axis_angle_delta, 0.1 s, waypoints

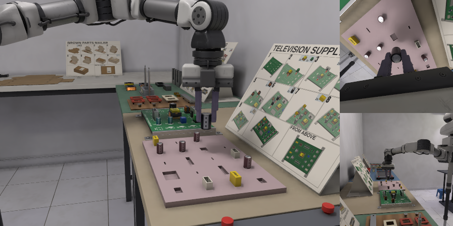R 752 21 103, 1 1 -100, 99 -12 0, 23. Base. Camera 659 -623 279, 1 97 -25, 100 -1 0

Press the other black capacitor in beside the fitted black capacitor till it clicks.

position: -3.1 8.0 0.1; rotation: 0.00 0.01 -1.00 37.5; gripper: 0.0
base: 0.0 0.0 0.0
